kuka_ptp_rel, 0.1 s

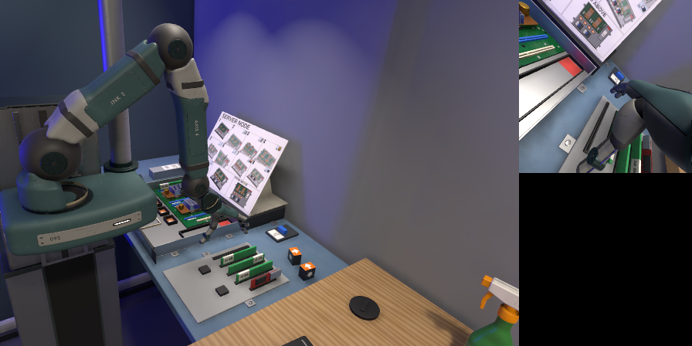R joints -86 43 132 -30 -5, 79 430 909, 5 -4 -100, 1 100 -4, 96, tips 15 -29 113, 22 122 113, 4 123 115. Torso joints 766. Base. Camera 861 -82 1548, -71 57 -40, 59 80 9

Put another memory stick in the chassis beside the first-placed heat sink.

PTP_REL {A1 1.75, A2 1.11, A3 -0.88, A4 -1.28, A5 -1.76}
